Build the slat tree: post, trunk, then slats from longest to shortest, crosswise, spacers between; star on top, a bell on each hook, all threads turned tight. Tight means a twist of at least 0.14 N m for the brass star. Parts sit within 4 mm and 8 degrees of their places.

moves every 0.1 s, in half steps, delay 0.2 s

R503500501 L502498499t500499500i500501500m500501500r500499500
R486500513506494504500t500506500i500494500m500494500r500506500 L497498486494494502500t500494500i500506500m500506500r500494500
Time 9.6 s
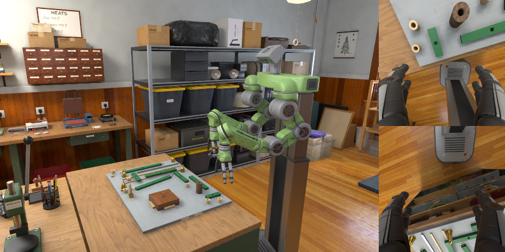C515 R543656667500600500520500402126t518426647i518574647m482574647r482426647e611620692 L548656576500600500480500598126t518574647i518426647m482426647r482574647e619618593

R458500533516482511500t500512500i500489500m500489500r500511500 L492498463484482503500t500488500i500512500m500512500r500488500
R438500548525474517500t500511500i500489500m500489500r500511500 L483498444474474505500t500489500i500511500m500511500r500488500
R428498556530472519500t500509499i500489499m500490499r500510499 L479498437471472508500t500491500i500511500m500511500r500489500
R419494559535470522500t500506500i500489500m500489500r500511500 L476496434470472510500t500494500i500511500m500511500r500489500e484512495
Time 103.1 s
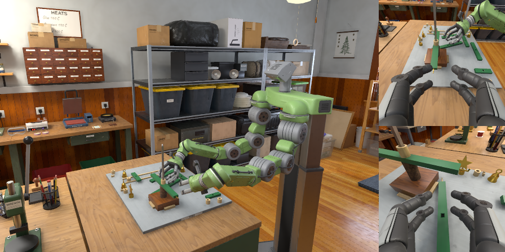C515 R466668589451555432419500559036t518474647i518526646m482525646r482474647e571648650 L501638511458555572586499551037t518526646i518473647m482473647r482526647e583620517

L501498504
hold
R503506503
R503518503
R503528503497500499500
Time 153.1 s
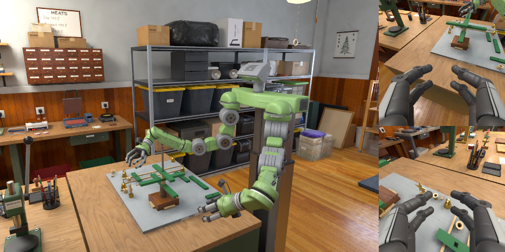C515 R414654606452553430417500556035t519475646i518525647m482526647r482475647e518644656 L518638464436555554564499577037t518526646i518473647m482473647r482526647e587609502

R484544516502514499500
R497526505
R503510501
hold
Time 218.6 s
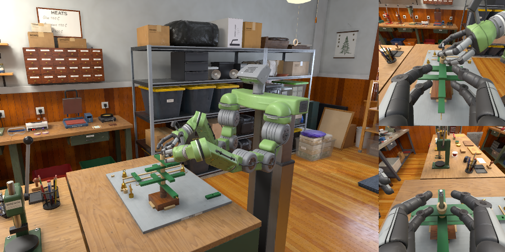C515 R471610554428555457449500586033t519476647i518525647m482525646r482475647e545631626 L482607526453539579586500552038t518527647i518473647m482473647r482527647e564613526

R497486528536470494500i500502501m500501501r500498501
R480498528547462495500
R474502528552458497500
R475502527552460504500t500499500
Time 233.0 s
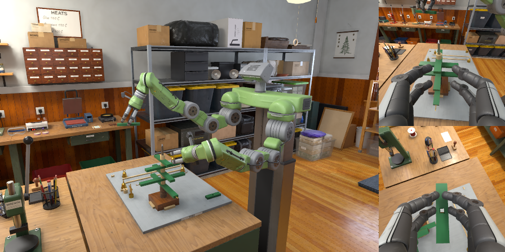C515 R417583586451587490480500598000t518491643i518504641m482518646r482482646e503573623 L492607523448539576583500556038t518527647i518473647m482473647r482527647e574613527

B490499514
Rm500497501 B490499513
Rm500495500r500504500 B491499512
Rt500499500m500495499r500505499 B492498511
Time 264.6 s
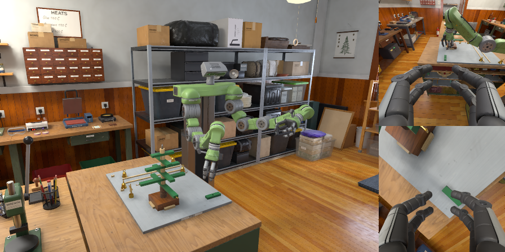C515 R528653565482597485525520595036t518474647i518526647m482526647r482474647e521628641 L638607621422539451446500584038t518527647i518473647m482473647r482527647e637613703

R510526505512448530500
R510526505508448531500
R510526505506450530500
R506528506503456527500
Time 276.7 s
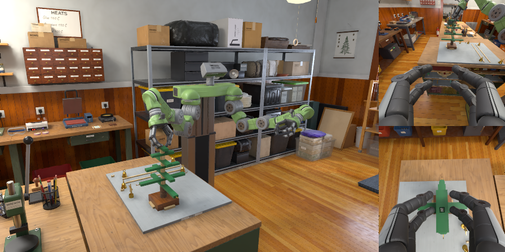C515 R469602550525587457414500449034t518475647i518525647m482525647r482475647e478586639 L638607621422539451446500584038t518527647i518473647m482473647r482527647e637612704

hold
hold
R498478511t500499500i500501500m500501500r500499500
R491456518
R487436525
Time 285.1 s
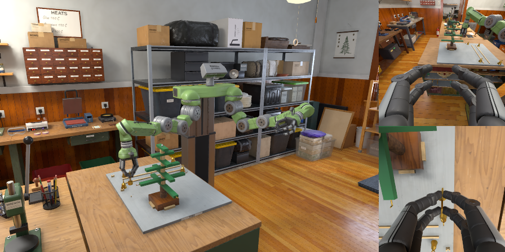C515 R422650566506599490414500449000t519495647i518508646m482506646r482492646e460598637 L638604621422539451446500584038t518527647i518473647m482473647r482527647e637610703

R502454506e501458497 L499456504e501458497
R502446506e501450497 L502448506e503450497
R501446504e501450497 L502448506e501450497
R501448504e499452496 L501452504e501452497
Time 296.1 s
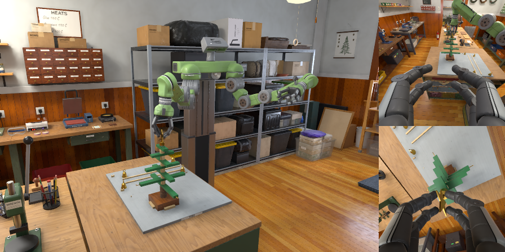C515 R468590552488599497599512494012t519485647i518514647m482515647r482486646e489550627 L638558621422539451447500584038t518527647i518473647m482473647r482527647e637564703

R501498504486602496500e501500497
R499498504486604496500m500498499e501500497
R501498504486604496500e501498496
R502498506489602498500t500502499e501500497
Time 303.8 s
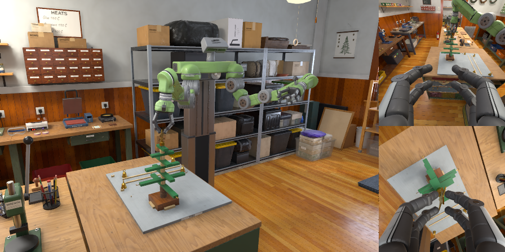C515 R468585552488599497404487475012t518486646i518514647m482513646r482486646e489550626 L638558621422539451446500584038t518527647i518473647m482473647r482527647e637564704

R502496506513390502500e501496497
R502500506513390502500e501500497
R500498506514390504500
R500498506514388504500e501502496
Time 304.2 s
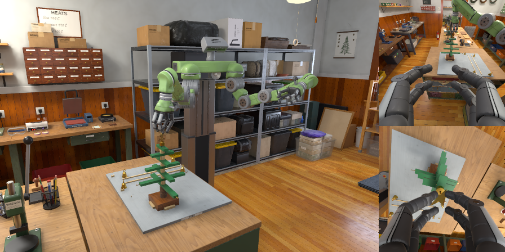C515 R468585552488599497453492412012t518486646i518514647m482514646r482486646e489549626 L638558621422539451447500584038t518527647i518473647m482473647r482527647e637564704

R501498504514390504500e502494499 Le501500497
R501498504514390504500
R502498506513390502500e501498497 Le503502497
R502496506513388502500e501498497
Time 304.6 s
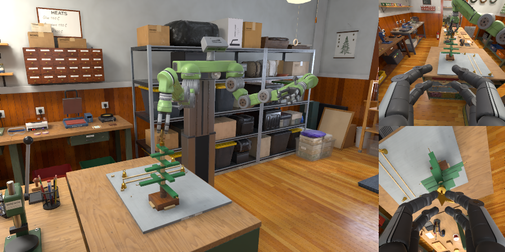C515 R468585552488599497532502405012t518486646i518514647m482514646r482486646e489550626 L638558621422539451446500584038t518527647i518473647m482473647r482527647e637564704

R499496504512390504500e501502496
R501500504512396504500e503502495
R499508504507430502500
R499518504503470501500
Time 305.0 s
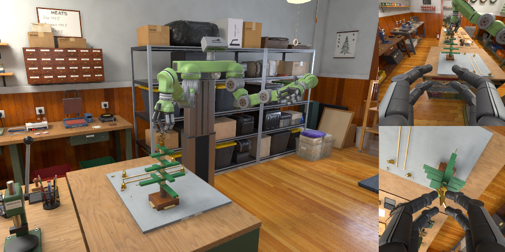C515 R468585552488599497591510459012t518486646i518514647m482514646r482486646e489550626 L638558621422539451446500584038t518527647i518473647m482473647r482527647e637564703

R497522505503492501500
R499518504500498500500
hold
hold
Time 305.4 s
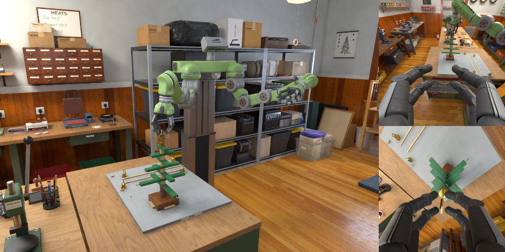C515 R468588552488599497598512481012t518486646i518514647m482514646r482486646e489553626 L638558621422539451446500584038t518527647i518473647m482473647r482527647e637564703

hold
hold
R501498504496542499500
R501498504490584497500
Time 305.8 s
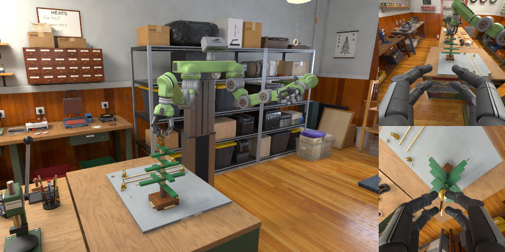C515 R468590552488599497598511481012t518486646i518514647m482514646r482486646e489554626 L638558621422539451446500584038t518527647i518473647m482473647r482527647e637564703

R502498506486600496500
R500498506487602498500e503488501
R500498506489602498500t500501500
R501498504488602496500e502494499
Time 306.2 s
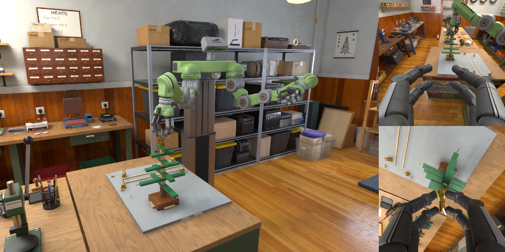C515 R468590552488599497578507437013t518485646i518514647m482514647r482486646e489551627 L638558621422539451446500584038t518527647i518473647m482473647r482527647e637564703

R501498504486602496500e501504497
R501498504487602498500e503502497
R501496504489602498500t500502500e504498499
R502496506486602496500m500498500e501502497
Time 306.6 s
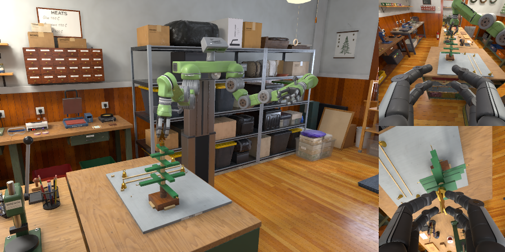C515 R468590552488599497513499401013t518485647i518514647m482515647r482486646e489550627 L638558621422539451446500584038t518527647i518473647m482473647r482527647e637564703

R502498506486602496500e502504499
R502498506486602496500e502498499
R501498504489600498500m500498499e501498497
R501498504489602498500e503502495
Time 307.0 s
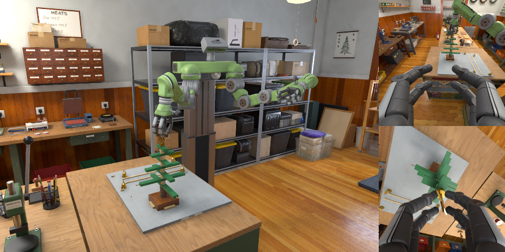C515 R468590552488599497434490426012t518486647i518514647m482515647r482486646e489550627 L638558621422539451447500584038t518527647i518473647m482473647r482527647e637564703

R501498504487602498500m500498499e501502497
R501498504486602496500e502500499
R502498506486602496500e501496497
R500496506489596498500t500501499e501498497
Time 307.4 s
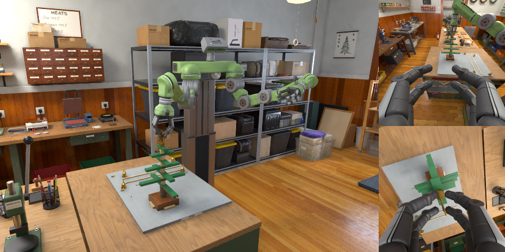C515 R468590552488599497402487483012t518486647i518514647m482514647r482486646e489550627 L638558621422539451446500584038t518527647i518473647m482473647r482527647e637564703

R500496506493560498500
R501498504
hold
hold
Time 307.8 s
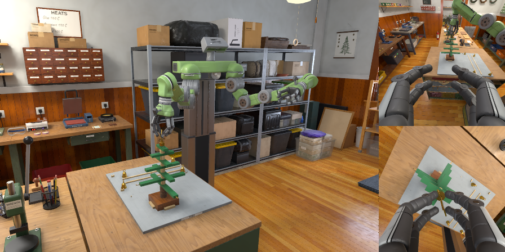C515 R468590552488599498412491546012t518486647i518514647m482514646r482486646e489549627 L638558621422539451446500584038t518527647i518473647m482473647r482527647e637564703

R502486506503474501500
R504476507505446503500
R504472507507432502500m500500501e504498494
R504478507510424503500t500499500m500501500e501502489 Le503498497
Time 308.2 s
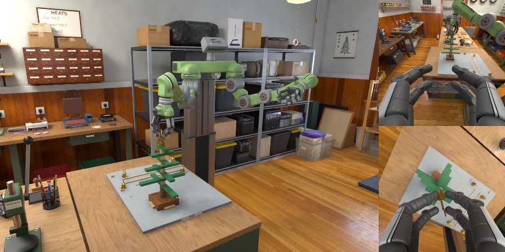C515 R468588552488599497406490534011t518487646i518514647m482513646r482486646e489549627 L638558621422539451446500584038t518527647i518473647m482473647r482527647e637564703

R502486506511412502500m500501500e501504491 Le501496497
R501494504514398504500e503502495
R499498504514392504500
R501498504513390502500e501500497
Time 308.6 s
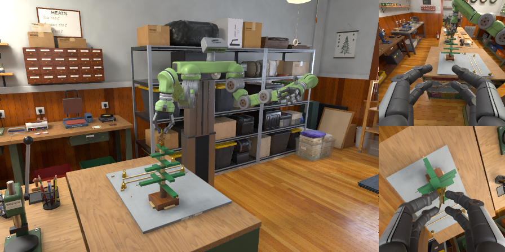C515 R468585553488599497404488473012t518486646i518514647m482514646r482486646e489549626 L638558621422539451446500584038t518527647i518473647m482473647r482527647e637564703

R500498506513390502500e502498499
R500496506512388504500e502496499
R502500506514390504500
R502498506514390504500e503502495
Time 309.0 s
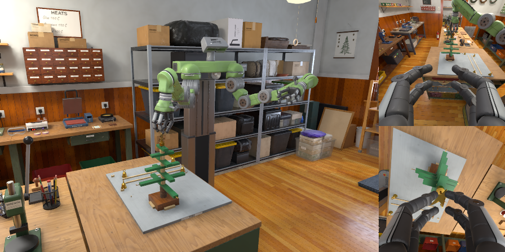C515 R468585553488599497455492411012t518486646i518514647m482514646r482486646e489550626 L638558621422539451447500584038t518527647i518473647m482473647r482527647e637564704

R501498504514390504500e501500496
R501498504514388504500e501498497
R502498506513388502500e501498496
R502498506513390502500e501498497
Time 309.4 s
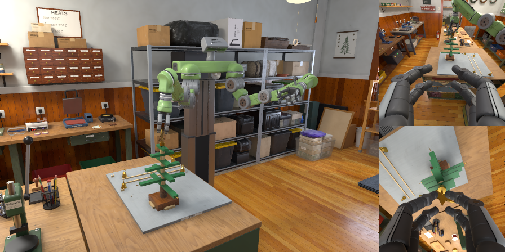C515 R468585553488599497525500403012t518486646i518514647m482514646r482486646e489550626 L638558621422539451446500584038t518527647i518473647m482473647r482527647e637564704

R500498506514390504500e501498496
R502498506512396504500
R501510504507430502500e501512496
R499520504503468501500e502514499
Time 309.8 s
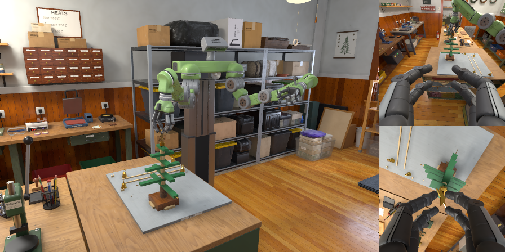C515 R468585553488599497588509453012t518486646i518514647m482514646r482486646e489550626 L638558621422539451447500584038t518527647i518473647m482473647r482527647e637564704

R497520505e502512499
R497516505e502508499
R499508504
R499500504500500500500
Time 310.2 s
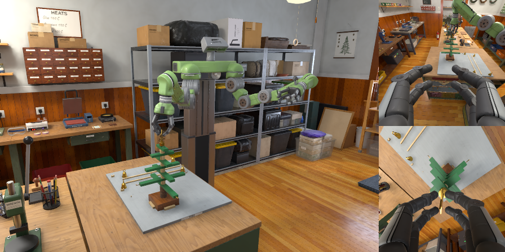C515 R468589553488599497598511484012t518486646i518514647m482514646r482486646e489553626 L638558621422539451446500584038t518527647i518473647m482473647r482527647e637564704

hold
hold
R502498506496544499500
R502498506489586498500
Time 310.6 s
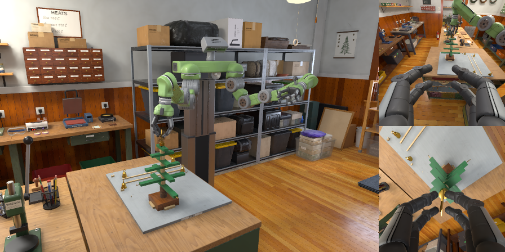C515 R468590553488599497598511484012t518486646i518514647m482514646r482486646e489553626 L638558621422539451446500584038t518527647i518473647m482473647r482527647e637564704

R501498504487602498500e503488501
R501498504486604496500e501498497
R501496504486604496500i500498500m500498500r500501500e501500496
R500498506488604496500t500504499i500493498m500493498r500506498e501502496
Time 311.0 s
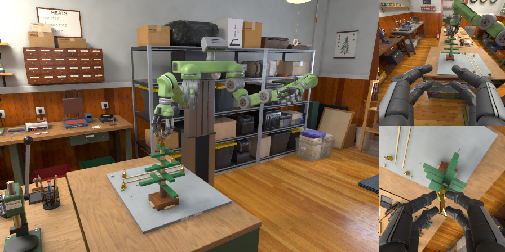C515 R468590552488599497572507431013t518485646i518514647m482515647r482486646e489550627 L638558621422539451447500584038t518527647i518473647m482473647r482527647e637564704

R502498506489604498500t500508497i500488495m500487495r500511496
R501498504487604498500t500509496i500488494m500486494r500512495e501496497 Le503496497
R501496504486604496500t500505498i500494498m500492497r500506498e501502497
R500496506486604496500t500502500i500499500m500498499r500501500e501504497
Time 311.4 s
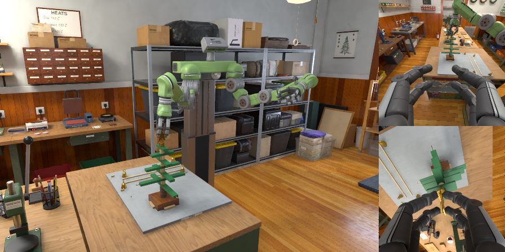C515 R468590553488599498513499401004t518488645i518508645m482511646r482491645e489550627 L638558621422539451446500584038t518527647i518473647m482473647r482527647e637564704

R500496506487604498500t500500501i500501501m500500501r500499501e502500499
R502496506487604498500t500500501i500501501m500501501r500498502e504500499
R502496506486604496500t500499500i500502501m500501501r500497501e501498497
R502498506486604496500t500501500i500501501m500499500r500499501e501500497
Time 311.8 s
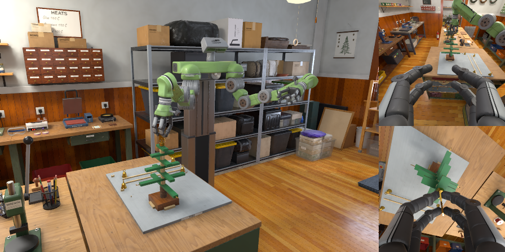C515 R467590552487599497433490427002t518489646i518506645m482510646r482492644e489550627 L638558621422539451446500584038t518527647i518473647m482473647r482527647e637564704

R501498504486604496500e501500497
R501498504488604496500i500501501m500499500r500499501e503500497
R501498504488604496500t500501500e501496497
R502498506489598498500i500501500e502496499
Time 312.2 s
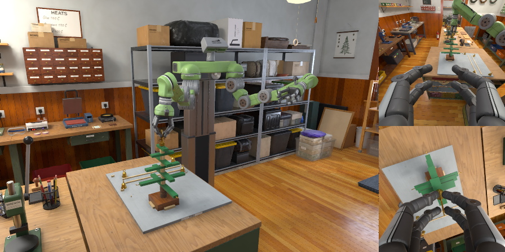C515 R468590552488599497401488495004t518488646i518508646m482511646r482491646e489550627 L638558621422539451446500584038t518527647i518473647m482473647r482527647e637564704

R502498506491562499500
hold
hold
hold
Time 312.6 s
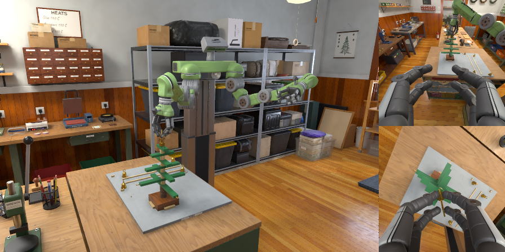C515 R468590552488599497414491549005t518488647i518509646m482511647r482490646e489550628 L638558621422539451447500584038t518527647i518473647m482473647r482527647e637563704

R501486504503474501500r500499500
R502476506507446502500
R504474505510432503500t500498500i500504501m500502500r500498500
R504478505510424503500t500497500i500505501m500503500r500497500e502502489 Le503496497
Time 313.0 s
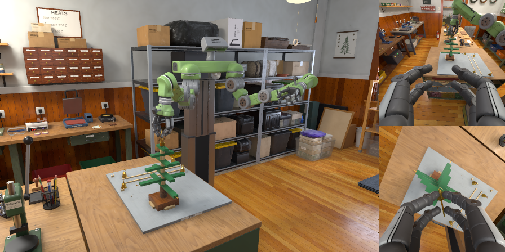C515 R468588552488599497408490538004t518489647i518509646m482511647r482489646e489548627 L638558621422539451446500584038t518527647i518473647m482473647r482527647e637563704

R504486505510410503500m500503500
R502496506511398502500
R500498506513392502500e500504494
R499498504514390504500e501498497
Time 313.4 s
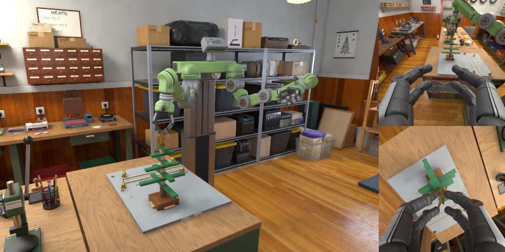C515 R468585553488599497404487477011t518486647i518513647m482513647r482487646e489550626 L638558621422539451446500584038t518527647i518473647m482473647r482527647e637563704

R499498504514390504500e503496495
R502500506514390504500e503500497
R502498506514390504500e501498497
R502498506514390504500e501498496
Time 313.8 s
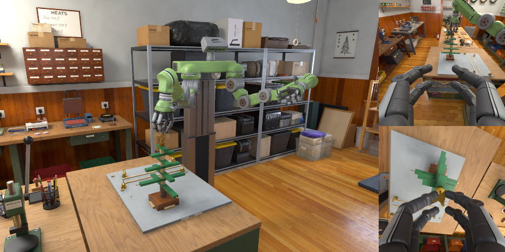C515 R468585553488599497443491418012t518486647i518514647m482514647r482486646e489550626 L638558621422539451446500584038t518527647i518473647m482473647r482527647e637563704

R501496504513390502500e501498496
R501498504513388502500e501500496
R502498506514388504500e501498497
R502496506512390504500e504498499
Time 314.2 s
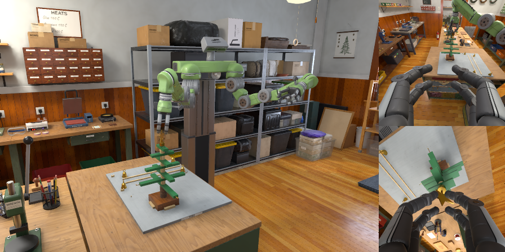C515 R468585553488599497531501405012t518486647i518514647m482514647r482486646e489550626 L638558621422539451446500584038t518527647i518473647m482473647r482527647e637563704

R502496506512390504500
R500500506514396504500e501500497 Le503500497
R499510504509432501500
R499518504503470501500
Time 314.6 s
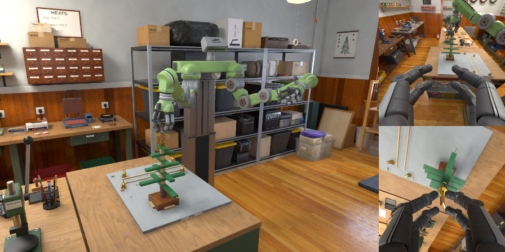C515 R468585553488599497590510458012t518486647i518514647m482514647r482486646e489550626 L638558621422539451446500584038t518527647i518473647m482473647r482527647e637563704

R499524504500490500500
R499516503500498500500
R497508505
hold
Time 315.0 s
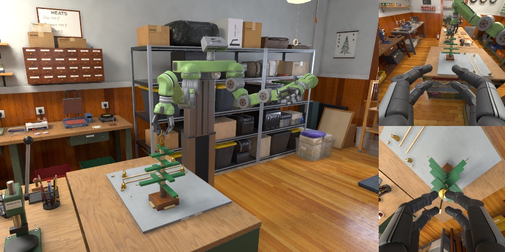C515 R468589552488599497597511480012t518486647i518514647m482514647r482486646e489554626 L638558621422539451446500584038t518527647i518473647m482473647r482527647e637563704

hold
hold
R501498504496542499500
R501498504489584498500
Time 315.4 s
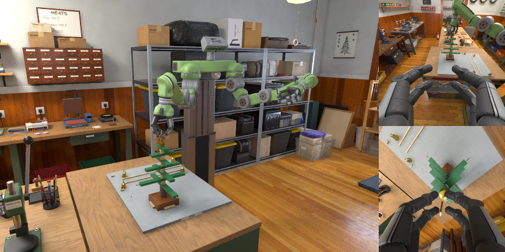C515 R467590553488599497597511480012t518486647i518514647m482514647r482486646e489554626 L638558621422539451447500584038t518527647i518473647m482473647r482527647e637563704

R501496504486600496500
R502498506489600498500e503484501 Le503500497
R502498506489602498500e503498495
R501498504486602496500t500501500e501504496
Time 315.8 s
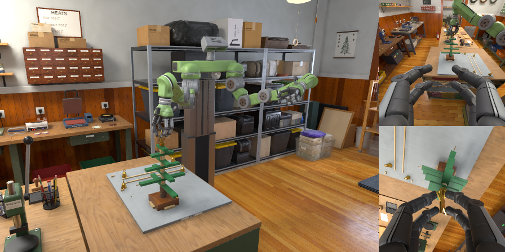C515 R468590552488599497563506423012t518485647i518514647m482515647r482486646e489550627 L638558621422539451447500584038t518527647i518473647m482473647r482527647e637563704

R501496504486602496500
R502496506487602498500e501496497 Le503496497
R502498506487602498500e503504497
R501498504486602496500e501502497
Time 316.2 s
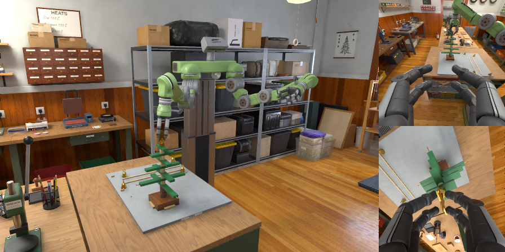C515 R468590552488599497502498400013t518485647i518514647m482515647r482486646e489550627 L638558621422539451447500584038t518527647i518473647m482473647r482527647e637563704

R499496504488602496500m500498500e501498497
R500498506488600496500t500502499m500498499e501500497
R502498506487600498500e502500499
R501498504487602498500m500498499e504500499
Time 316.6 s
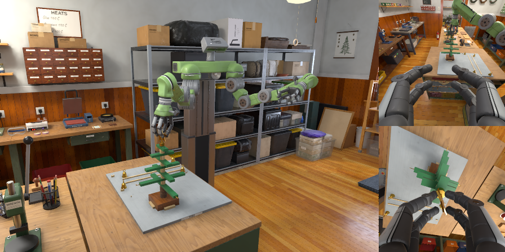C515 R468590552488599497433490426013t518485647i518514647m482515647r482486646e489550627 L638558621422539451446500584038t518527647i518473647m482473647r482527647e637563704

R501496504486602496500e501500497
R501496504486602496500m500498500e501498497
R502498506488602496500e501500496
R502498506489594498500
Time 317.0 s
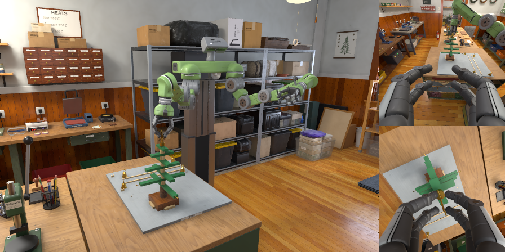C515 R468590552488599497401488502012t518486646i518514647m482514646r482486646e489550627 L638558621422539451446500584038t518527647i518473647m482473647r482527647e637563704

R499498504493560498500t500501500
hold
hold
R502498506
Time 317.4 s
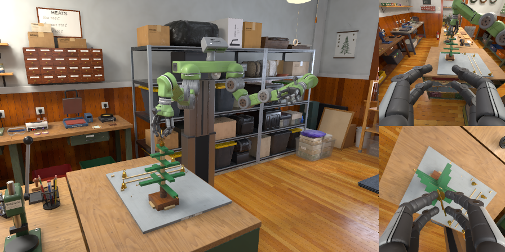C515 R467590552488599497412491546012t518486647i518514647m482514647r482486646e489549628 L638558621422539451447500584038t518527647i518473647m482473647r482527647e637563704

hold
R502496506500496500500
R504488505503474501500
R504478505505448503500e503502490 Le503496497
R504474505508434504500m500501500e504500492
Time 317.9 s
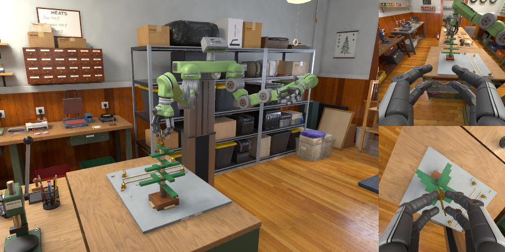C515 R468590553488599497410491543011t518486647i518514647m482513647r482486646e489549628 L638558621422539451446500584038t518527647i518473647m482473647r482527647e637563704

R504478507510426503500t500499500e503502490 Le501496497
R504486505511412502500
R501496504513398502500
R501498504513390502500e501502496
